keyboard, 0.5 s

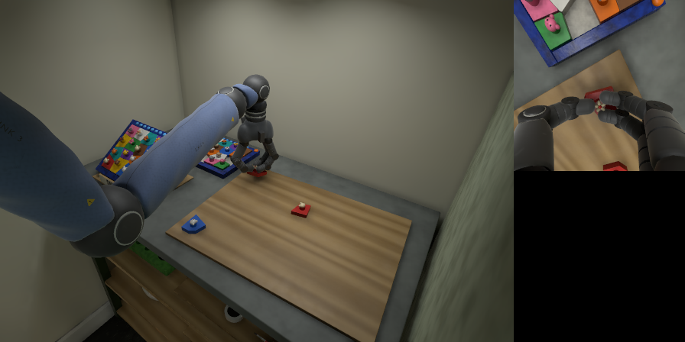R 3 517 820, 1 100 0, 91 -1 41, 4, tips 0 -17 158, 15 9 160, -15 9 160. Base. Camera 563, 1 54 84, 100 -2 0

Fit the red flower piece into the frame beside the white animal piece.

> a26 r17 w30 e21 x4
